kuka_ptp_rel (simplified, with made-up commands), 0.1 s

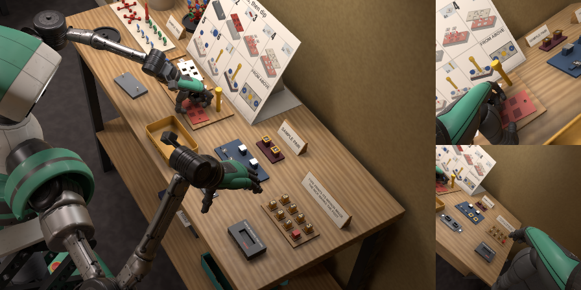R joints -48 77 107 112 95 -99 10, 365 -472 261, 0 0 -100, 100 0 0, 96, tips 15 -12 123, 21 106 124, 4 106 125, -13 107 122, -28 104 102. L joints 102 29 -95 91 65 -55 60, 608 -9 9, -5 -17 -98, -97 24 1, 33, tips 15 -14 110, 15 -79 110, 6 -44 74, -10 -40 66, -22 -40 60. Torso joints 178. Base. Camera -129 -1064 1292, 41 52 -75, 79 -61 1

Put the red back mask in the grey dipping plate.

R: PTP_REL {A1 -0.04, A2 0.05, A3 -0.05, A4 -0.05, A5 -0.03, A6 0.05, A7 -0.01}
L: PTP_REL {A1 -0.16, A2 -0.10, A3 -0.05, A4 -0.13, A5 -0.13, A6 0.11, A7 0.04}
L: GRIP(27.2)
L: SET_thumb({thumb_x 0.1, thumb_y -1.0, thumb_z -0.7})
L: SET_index({index_x 0.2, index_y 1.5, index_z -0.1})
